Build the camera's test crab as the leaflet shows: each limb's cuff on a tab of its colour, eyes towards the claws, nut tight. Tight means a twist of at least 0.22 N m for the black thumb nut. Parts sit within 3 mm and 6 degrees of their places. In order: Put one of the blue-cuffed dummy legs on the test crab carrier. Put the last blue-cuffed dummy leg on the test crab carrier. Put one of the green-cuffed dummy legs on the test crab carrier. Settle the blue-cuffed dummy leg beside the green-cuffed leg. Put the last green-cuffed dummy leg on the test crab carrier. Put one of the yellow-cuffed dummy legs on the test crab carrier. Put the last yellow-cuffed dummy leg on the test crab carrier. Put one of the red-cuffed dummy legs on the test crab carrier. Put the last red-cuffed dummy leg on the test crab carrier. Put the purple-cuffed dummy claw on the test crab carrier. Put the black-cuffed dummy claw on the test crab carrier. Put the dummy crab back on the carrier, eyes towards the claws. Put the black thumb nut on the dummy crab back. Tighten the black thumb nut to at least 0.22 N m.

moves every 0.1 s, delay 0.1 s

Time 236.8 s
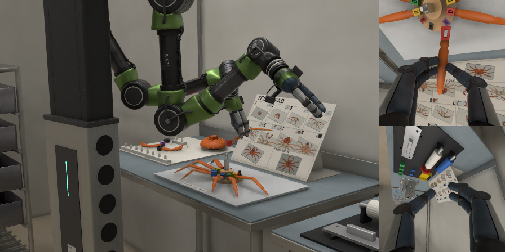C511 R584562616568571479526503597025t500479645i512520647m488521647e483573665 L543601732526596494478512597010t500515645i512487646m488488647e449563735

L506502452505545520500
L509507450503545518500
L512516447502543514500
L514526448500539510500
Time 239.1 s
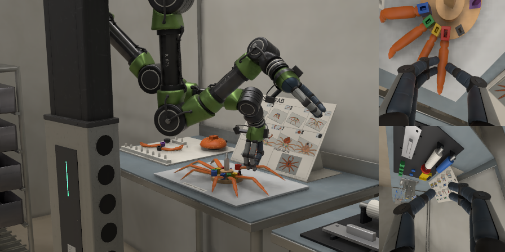C511 R584562616568571480526503597025t500479645i512520647m488521647e483573665 L550622702490599494554510583010t500515645i512487646m488488647e467547720

L498506501503500497500
L498506501
L498506500
L498506500500500499500
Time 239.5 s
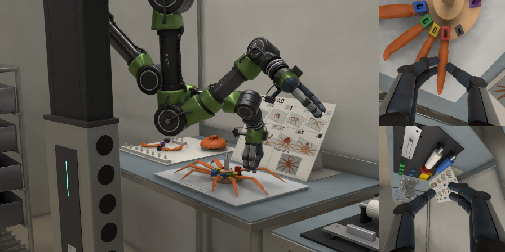C511 R584562616568571480526503597025t500479645i512520647m488521647e483573665 L550625702493600497554507584010t500515645i512487646m488488647e466548720

L499506500
L499506500
L498507500
L498507500
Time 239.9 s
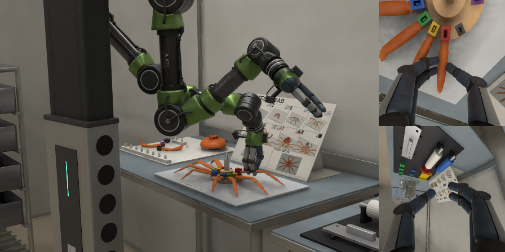C511 R584562616568571480526503597025t500479645i512520647m488521647e483573665 L550627702493600497554507584010t500515645i512487646m488488647e466547719

L498507500
L498505500
hold
hold
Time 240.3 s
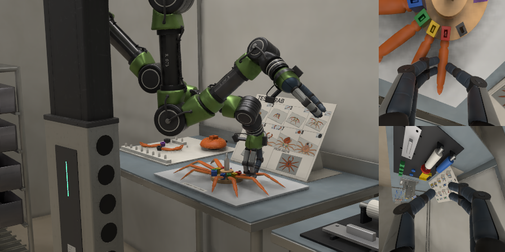C511 R584562616568571480526503597025t500479645i512520647m488521647e483573665 L550629702493600497554506584010t500515645i512487646m488488646e467546719

hold
Lt500487495i500511495m500513494
Lt500496499i500503499m500504499
Lt500501500i500499500m500499500
Lt500502500i500498500m500498500
Lt500503500i500497500m500497500
Lt500503500m500497500
Li500498500
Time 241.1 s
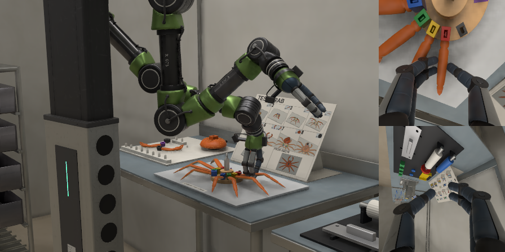C511 R584562616568571480526503597025t500479645i512520647m488521647e483573665 L550630702493600497554506584016t500518645i512484646m488485647e467546719

Lt500501500i500498500m500497500
Lm500497500
Li500498500
hold
Lt500501501
hold
Lt500501500
hold
L499492501t500502500i500498501m500498500
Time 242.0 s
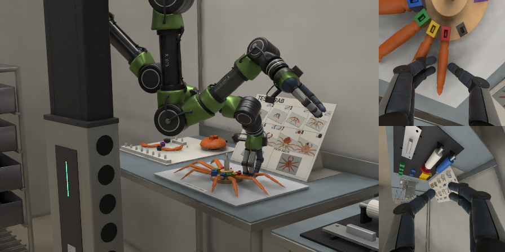C511 R584562616568571480526503597025t500479645i512520647m488521647e483573665 L550629702493600497554506584022t500520646i512481646m488481647e467546719

L499481501
L497468506500499499500
L492457514500498497500i500499500
L485454526499496493500
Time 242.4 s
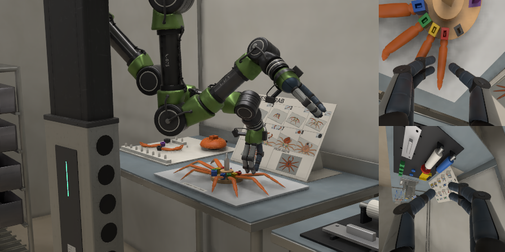C511 R584562616568571480526503597025t500479645i512520647m488521647e483573665 L550623703494600497554506584026t500522646i512479647m488479647e465548720

L476458537498495488500
L467467549498493483500
L461477558498491478500
L456486563498490474500
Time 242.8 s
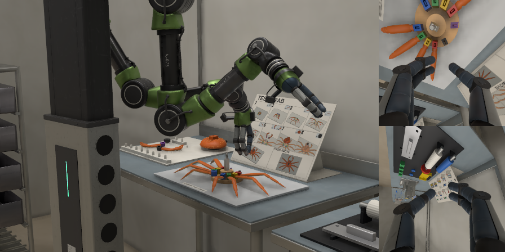C511 R584562616568571480526503597025t500479645i512520647m488521647e483573665 L543610715509599495549500587026t500522646i512479647m488479647e450561728

L455492566499489471500
L454496567500488470500
L455498568502487471500
L455500568503487474500
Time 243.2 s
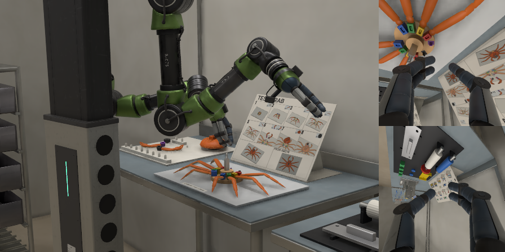C511 R584562616568571480526503597025t500479645i512520647m488521647e483573665 L529607737541591497536488593026t500522646i512479647m488479647e421572739

L455500569505486479500
L455500569505485485500
L455500569506484492500
L456500569505484497500
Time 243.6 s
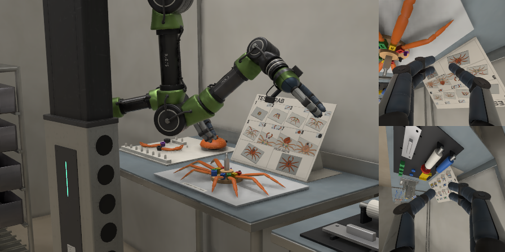C511 R584562616568570480526503597025t500479645i512520647m488521647e483573665 L515606760560580509516477596026t500522646i512479647m488479647e395572744

L457500569505484501500
L457500570505483502500
L457501570505483503500
L457500570503483506500
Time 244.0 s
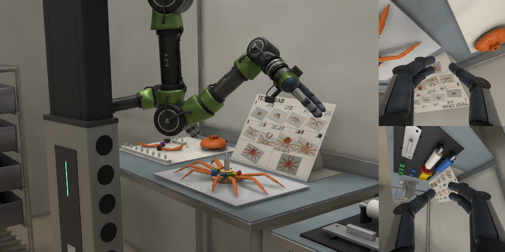C511 R584562616568570480526503597025t500479645i512520647m488521647e483573665 L501606783557579523499472596026t500522646i512479647m488479647e385571740

L458500570501483509500
L459500570497484513500
L460500570493485516500
L460500570488486518500
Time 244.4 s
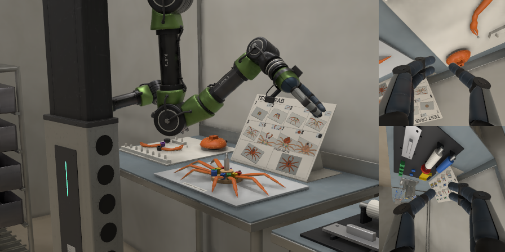C511 R584562616568570480526503597025t500479645i512520647m488521647e483573665 L487607806543584532484472595026t500522646i512479647m488479647e386571734

L460500570484488519500
L460501571481489518500
L460503571479490517500
L460510571479491514500
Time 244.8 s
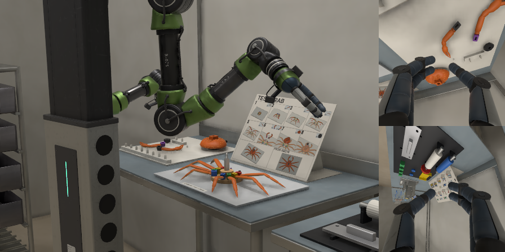C511 R584562616568571480526503597025t500479645i512520647m488521647e483573665 L473607829522596520475486596026t500522646i512479647m488479647e403573740

L460518569480491511500
L465528559483492508500
L472537545488494505500
L482540529494496503500
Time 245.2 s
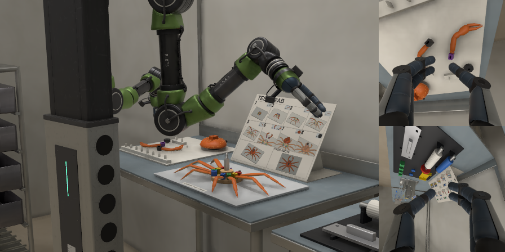C511 R584562616568571480526503597025t500479645i512520647m488521647e483573665 L460614851509600499467504594026t500522646i512479647m488479647e416571759

L490537514
L496526505
L499514500
hold
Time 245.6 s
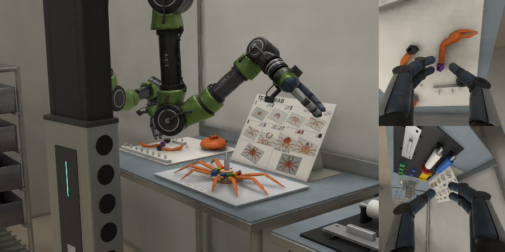C511 R584562616568570480526503597025t500479645i512520647m488521647e483573665 L457626856507600495464507593026t500522646i512479647m488479647e418569766

hold
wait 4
L500499499
hold
hold
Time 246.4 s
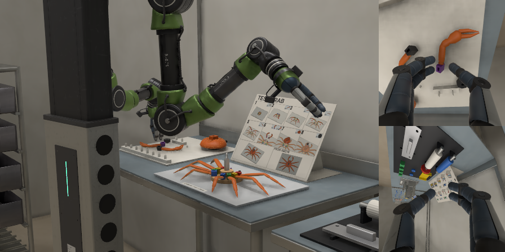C511 R584562616568570480526503597025t500479645i512520647m488521647e483573665 L457627856507600496464506593026t500522646i512479647m488479647e418569766

hold
L500508498
L500517498500500499500
L500523497
L500522498
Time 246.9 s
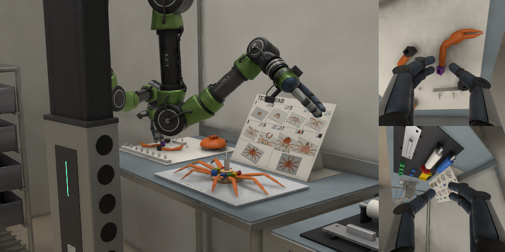C511 R584562616568570480526503597025t500479645i512520647m488521647e483573665 L457630856507600496464507593026t500522646i512479647m488479647e418570766

L500515499
hold
L500502500500500500500
Lt500495500i500505500m500505500
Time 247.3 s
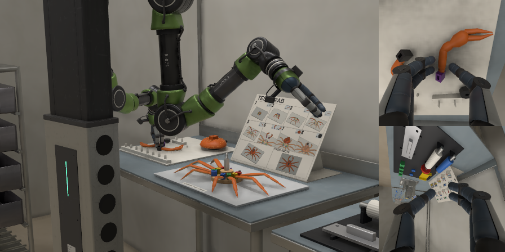C511 R584562616568570480526503597025t500479645i512520647m488521647e483573665 L458635855508600496464507593026t500522646i512479647m488479647e418569766

Lm500506500
Lt500495500i500505500m500506500
Lt500495500i500506500m500506500
Lt500495500i500505500m500506500
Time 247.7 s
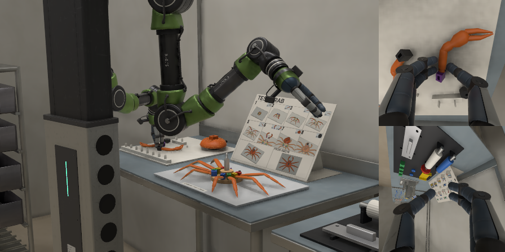C511 R584562616568570480526503597025t500479645i512520647m488521647e483573665 L458635855508600496464507593016t500517646i512484647m488484647e419569766

Lt500495500i500506500m500506500
Lt500496498i500504498m500504498
Lt500487494i500510495m500510495
Lt500479489i500516492m500516492
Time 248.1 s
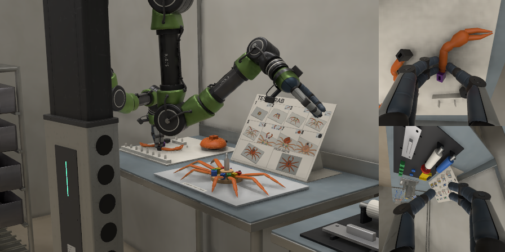C511 R584562616568570480526503597025t500479645i512520647m488521647e483573665 L458635855508600496464507593011t500516646i512487647m488487647e419569766

Lt500477488i500518492m500517492
hold
Lt500479490
hold
hold
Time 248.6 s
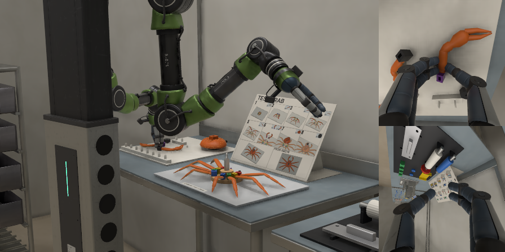C511 R584562616568570480526503597025t500479645i512520647m488521647e483573665 L458635855508600496464507593008t500513644i512487646m488488646e418569766

L499487499
L500474498500498500500
L504458491502491500500
L510450480504483500500
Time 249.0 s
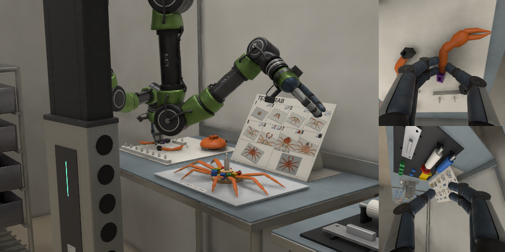C511 R584562616568570479526503597025t500479645i512520647m488521647e483573665 L458630855508600496463507593008t500513644i512487646m488489646e418570766

L519453466509473497500
L526464454512467493500
L529477448514462488500
L529486447514461483500
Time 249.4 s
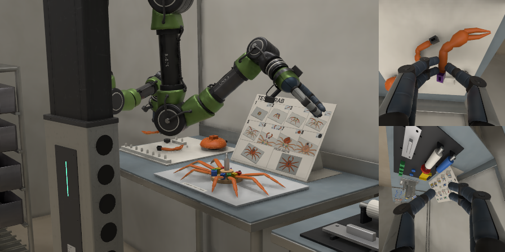C511 R584562616568570479526503597025t500479645i512520647m488521647e483573665 L465616844512599509437500578008t500513644i512487646m488489646e417571759

L528493449512460478500
L527496450508460474500
L526499452503461471500
L525500453498462469500
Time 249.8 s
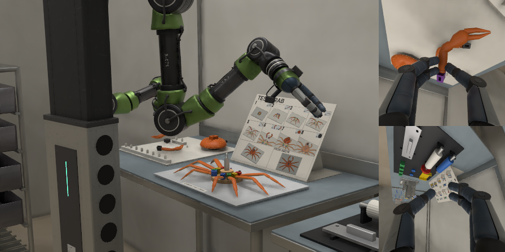C511 R584562616568570479526503597025t500479645i512520647m488521647e483573665 L475613828526591531410511543008t500513644i512487646m488489646e412573748

L524500454492464468500
L524500455487464468500
L525500456481465470500
L525501456476465472500
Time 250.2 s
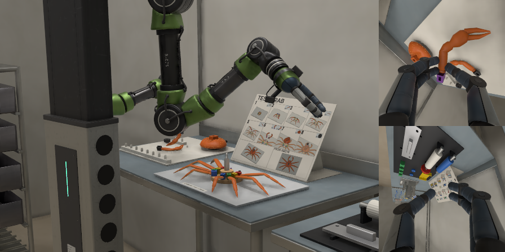C511 R584562616568571479526503597025t500479645i512520647m488521647e483573665 L484613813543581539411546501008t500513644i512487646m488489646e406573743

L525500457472466475500
L525500457469466477500
L525500457468467479500
L525500457467467480500
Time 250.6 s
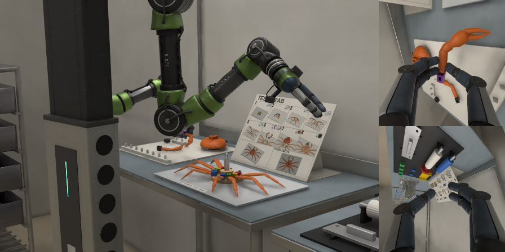C511 R584562616568571479526503597025t500479645i512520647m488521647e483573665 L493613799551579534436562453008t500513644i512487646m488489646e404573742

L525500457466467482500
L525500457465466484500
L525499456465466488500
L526499456465465493500
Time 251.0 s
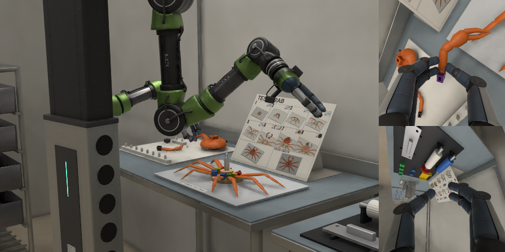C511 R584562616568571480526503597025t500479645i512520647m488521647e483573665 L502613785556579526474546415008t500513644i512487646m488489646e403573741

L527499456465464500500
L528499457467464507500
L528498457471464514500
L528499458475464519500
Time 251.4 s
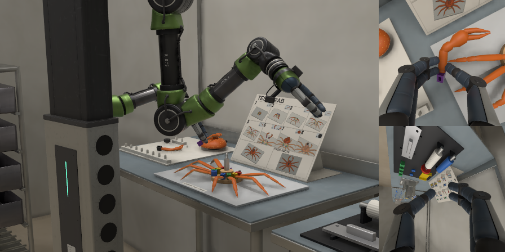C511 R584562616568570479526503597025t500479645i512520647m488521647e483573665 L511613770546587516513511401008t500513644i512487646m488489646e405573742

L527499459480464523500
L527499459485464526500
L528499457490464529500
L530499455495464531500
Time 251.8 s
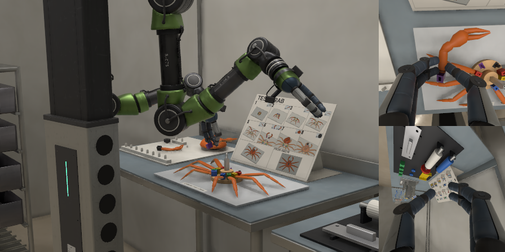C511 R584562616568571479526503597025t500479645i512520647m488521647e483573665 L520613757515599508552499414008t500513644i512487646m488489646e417572746

L531501453500464531500
L532505451505465530500
L529513454508468524500
L524521460509473518500
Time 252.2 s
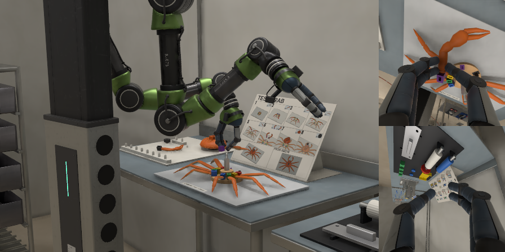C511 R584562616568571479526503597025t500479645i512520647m488521647e483573665 L530615741476597507578523442008t500513644i512487646m488489646e441566745

L514526473507482510500
L507527485
L501519495501496501500
hold
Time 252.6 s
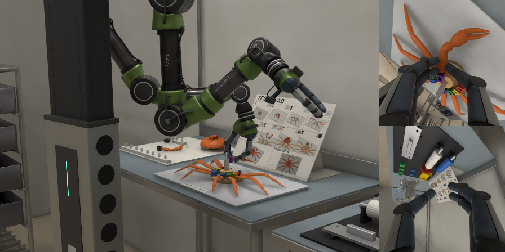C511 R584562616568571480526503597025t500479645i512520647m488521647e483573665 L535623733462592507584538460008t500513644i512487646m488489646e455559740

hold
L499500500500500499500
hold
hold
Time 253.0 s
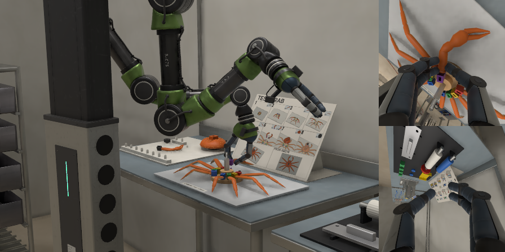C511 R584562616568571480526503597025t500479645i512520647m488521647e483573665 L535625733462592507584538461008t500513644i512487646m488489646e456559740

L499500500500501498500
L498502499499501496500
L498505499499501494500
L497506499
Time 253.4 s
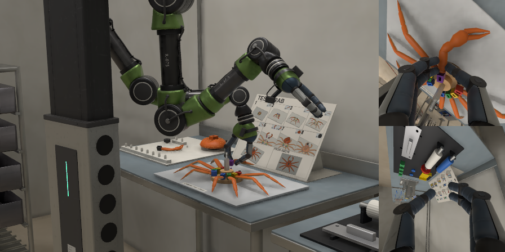C511 R584562616568571480526503597025t500479645i512520647m488521647e483573665 L536625732464593507585535460008t500513644i512487646m488489646e455559740

L498507499
L499506500
L499507500
L499506500
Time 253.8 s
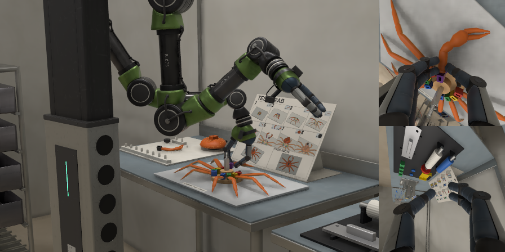C511 R584562616568571480526503597025t500479645i512520647m488521647e483573665 L535628732467594507586533460008t500513644i512487646m488489646e453561740

L499507500
L499507500
L499507500
L499506500
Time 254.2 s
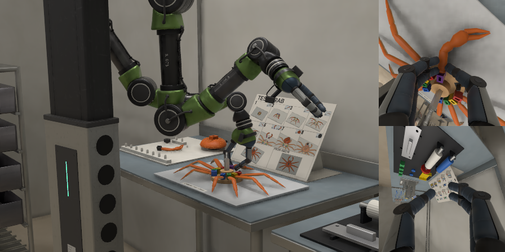C511 R584562616568571480526503597025t500479645i512520647m488521647e483573665 L535630732467594507586533460008t500513644i512488646m488489646e453561740

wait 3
Lt500486494i500513495m500511496
Lt500496499i500504499m500503499
Lt500501500i500499500m500499500
Lt500502500i500498500m500498500
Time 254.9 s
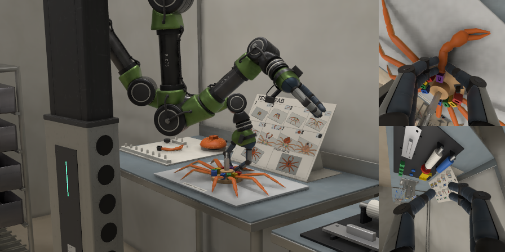C511 R584562616568571480526503597025t500479645i512520647m488521647e483573665 L536632732467594507586533460011t500514645i512486646m488487646e453560740

Lt500503500i500497500m500497500
L498500500t500504500i500496500m500495500
Lt500506500i500495500m500494500
Lt500504500
hold
